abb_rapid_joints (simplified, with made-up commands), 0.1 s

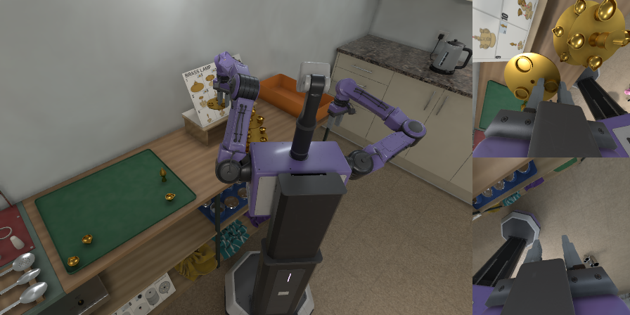R joints 118 68 78 109 -31 -125 60, 457 -308 1029, -1 0 -100, 42 -91 0, 42. L joints 157 -13 -14 83 45 -93 -18, 533 249 1109, 0 0 -100, -55 -83 0, 29. Torso joints 697. Base. Camera -675 296 1832, 74 -8 -67, -7 -100 4
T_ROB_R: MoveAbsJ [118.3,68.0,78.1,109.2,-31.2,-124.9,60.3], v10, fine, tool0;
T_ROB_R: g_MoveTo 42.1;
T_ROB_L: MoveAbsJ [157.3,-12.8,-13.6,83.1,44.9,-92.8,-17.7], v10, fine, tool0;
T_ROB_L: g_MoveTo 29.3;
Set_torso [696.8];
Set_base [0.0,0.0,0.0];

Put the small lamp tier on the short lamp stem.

T_ROB_R: MoveAbsJ [118.3,68.2,78.1,109.3,-31.3,-124.9,60.3], v10, fine, tool0;
T_ROB_L: MoveAbsJ [159.5,-11.8,0.9,80.1,39.3,-94.3,-22.7], v600, fine, tool0;
T_ROB_L: g_MoveTo 0.0;
